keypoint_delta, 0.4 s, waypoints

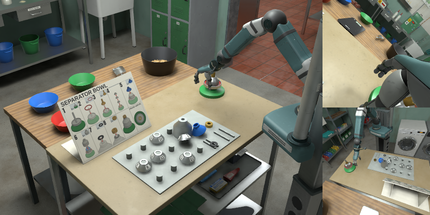R 227 1034 1783, 0 100 2, -66 -1 75, 78, tips 16 0 124, 24 93 125, 7 93 125. Base. Camera 1158, 0 55 83, 100 0 0

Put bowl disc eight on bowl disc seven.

R443520365518501513482501486t500500500i500500500m500500500 B500500500
